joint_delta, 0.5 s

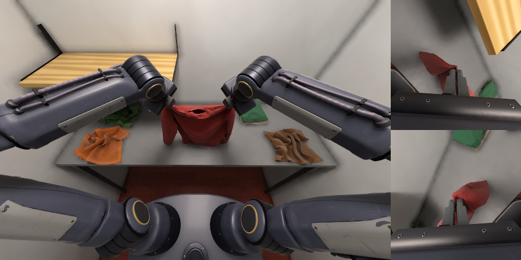R joints 14 -1 47 105 -38 59 98, 438 -134 1129, 57 1 -82, -68 -55 -48, 4. L joints 29 6 71 104 -46 64 107, 440 109 1130, 57 -2 -82, 67 -56 48, 2. Torso joints 462. Base. Head 0 52. Camera 47 0 1468, 61 0 -79, 0 -100 0

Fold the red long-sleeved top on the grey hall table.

R490464504454504530515502 L506435495458538499489498 B500500500 E501499
